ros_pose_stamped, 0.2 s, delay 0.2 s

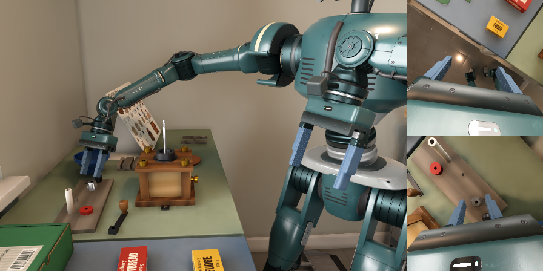R 485 -562 67, 42 16 -89, 35 -94 0, 44. L 351 93 232, 30 -11 -95, -34 -94 0, 102. Base. Camera 845 333 444, -66 -70 -28, -73 68 0
right_pose: {position: {x: 0.4846, y: -0.5622, z: 0.0669}, orientation: {x: -0.957, y: -0.175, z: -0.229, w: 0.042}}
right_gripper: {position: 0.0445}
left_pose: {position: {x: 0.3508, y: 0.0926, z: 0.2319}, orientation: {x: 0.972, y: -0.172, z: 0.157, w: 0.027}}
left_gripper: {position: 0.1016}
base: {forward: 0.0000, left: 0.0000, turn_left: 0.000}

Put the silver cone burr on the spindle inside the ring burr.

right_pose: {position: {x: 0.4832, y: -0.5612, z: 0.0423}, orientation: {x: -0.957, y: -0.175, z: -0.229, w: 0.041}}
left_pose: {position: {x: 0.3508, y: 0.0926, z: 0.2318}, orientation: {x: 0.972, y: -0.172, z: 0.157, w: 0.027}}
